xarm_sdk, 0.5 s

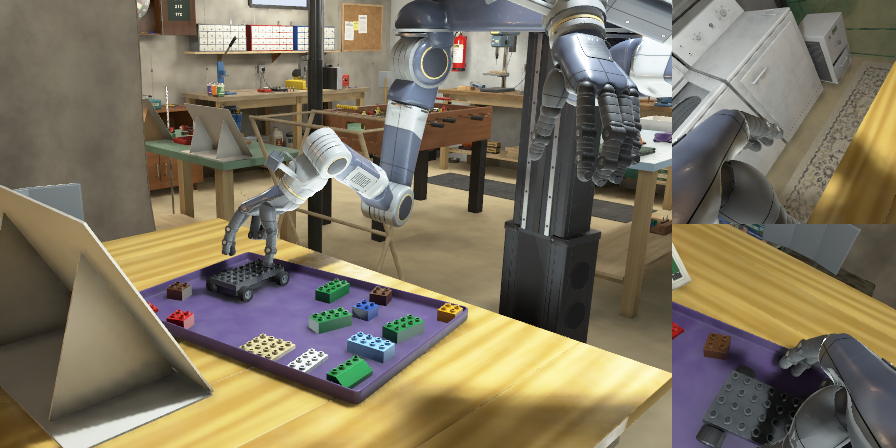R 494 -190 1041, 32 10 -94, 33 -94 1, 82, tips 15 -2 124, 24 96 126, 6 96 125, -10 40 66, -22 39 60. L 406 402 1299, 15 -7 -99, -39 -92 1, 96, tips 15 12 123, 21 -106 124, 4 -106 125, -13 -107 122, -28 -104 102. Base. Camera 1008 854 1426, -54 -80 -27, -83 56 1
right.set_servo_cartesian([493.8, -190.5, 1040.8, 179.2, -19.8, 19.6])
right.set_gripper_position(727)
right.move_thumb(15.1, -1.5, 124.4)
right.move_index(23.6, 95.6, 125.6)
right.move_middle(6.0, 95.7, 125.3)
right.move_ring(-10.1, 39.9, 66.1)
right.move_little(-21.6, 39.0, 60.0)
left.set_servo_cartesian([405.8, 401.8, 1299.1, 179.6, -9.3, -22.9])
left.set_gripper_position(850)
left.move_thumb(15.0, 12.0, 123.1)
left.move_index(21.1, -105.7, 124.2)
left.move_middle(4.0, -106.2, 125.3)
left.move_ring(-12.5, -106.9, 121.6)
left.move_little(-28.2, -104.4, 102.2)
base.move(0.0, 0.0, 0.0)

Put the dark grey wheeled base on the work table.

right.set_servo_cartesian([495.4, -190.1, 1013.6, 179.2, -19.8, 19.6])
right.set_gripper_position(729)
right.move_thumb(15.1, -1.3, 124.3)
right.move_index(23.6, 95.5, 125.6)
right.move_middle(6.0, 95.5, 125.3)
right.move_ring(-10.3, 40.2, 66.1)
right.move_little(-21.4, 39.0, 60.2)
left.set_servo_cartesian([405.8, 401.6, 1299.1, 179.7, -9.3, -23.0])
base.move(0.0, 0.1, 0.0)
